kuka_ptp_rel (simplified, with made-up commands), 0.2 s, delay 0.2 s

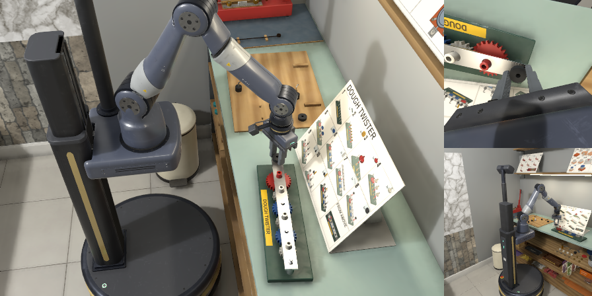R joints 23 39 91 0 51 132, 466 -171 80, -2 0 -100, -43 90 1, 31. Torso joints 503. Base. Camera 192 -1176 1162, 7 70 -71, 99 -12 -2

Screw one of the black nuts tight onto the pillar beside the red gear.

PTP_REL {A1 0.11, A2 0.22, A3 -0.34, A4 0.23, A5 0.47, A6 6.76}
GRIP(45.9)
